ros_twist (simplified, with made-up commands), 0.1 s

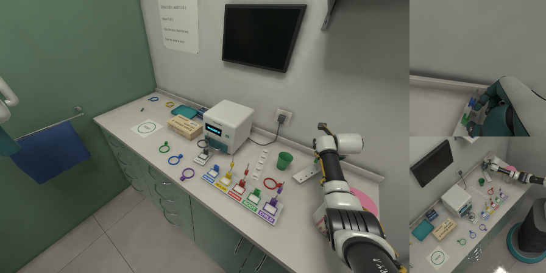R 597 -576 103, 25 13 -96, 47 -88 0, 10, tips 15 29 124, 16 65 125, 6 44 74, -10 40 66, -21 40 59. Base. Camera 77 -8 669, 77 -2 -64, -3 -100 0

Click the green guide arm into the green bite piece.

twist: {linear: {x: 0.022, y: 0.005, z: -0.083}, angular: {x: 0.06, y: 0.04, z: 0.11}}
gripper: {position: 0.010}
thumb: {thumb_x: 0.000, thumb_y: 0.000, thumb_z: 0.000}
index: {index_x: 0.000, index_y: 0.000, index_z: 0.000}
middle: {middle_x: 0.000, middle_y: 0.000, middle_z: 0.000}
ring: {ring_x: 0.000, ring_y: 0.000, ring_z: 0.000}
little: {little_x: 0.000, little_y: 0.000, little_z: 0.000}
cmd_vel: {linear: {x: 0.000, y: 0.000}, angular: {z: 0.00}}
